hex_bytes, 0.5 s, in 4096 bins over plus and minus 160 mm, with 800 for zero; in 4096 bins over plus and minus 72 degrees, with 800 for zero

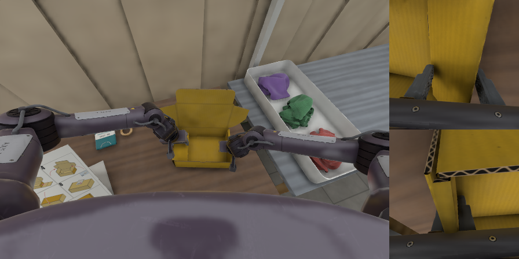R 164 734 325, 1 92 39, -100 0 2, 9. L -69 703 331, 20 97 17, -98 19 4, 58. Base. Head 0 60. Camera 1537, 0 87 50, 100 0 0

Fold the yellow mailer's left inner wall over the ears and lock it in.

8017FC800800800800F0C7EA8DF8DC6EE6A383AEA1800800800800800
